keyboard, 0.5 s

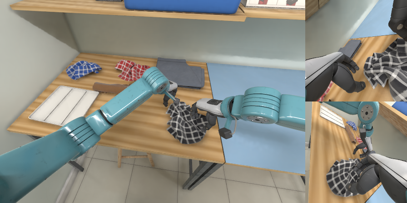R 176 433 280, 0 100 0, -50 0 87, 41, tips 15 19 124, 21 75 125, 4 75 125. L 77 481 428, 1 100 2, -52 2 -86, 40, tips 15 -19 124, 21 -74 125, 5 -74 125. Base. Head 9 49. Camera 1324, 0 75 66, 100 0 0

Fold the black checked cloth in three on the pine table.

R> d6 s2 q2 L> d9 f10 s2 x1
